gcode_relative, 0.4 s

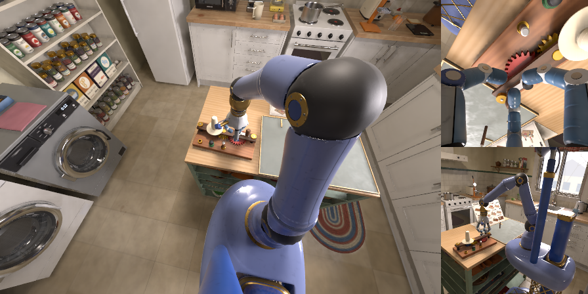R 407 167 144, 0 1 -100, 98 19 0, 22, tips 0 -19 133, 17 10 132, -16 9 132. Base. Camera 5 163 713, 49 9 -87, 18 -98 0

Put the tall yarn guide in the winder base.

G91 G1 X40.2 Y-101.6 Z-0.1 A0.0 B-0.4 C2.5 S22.0
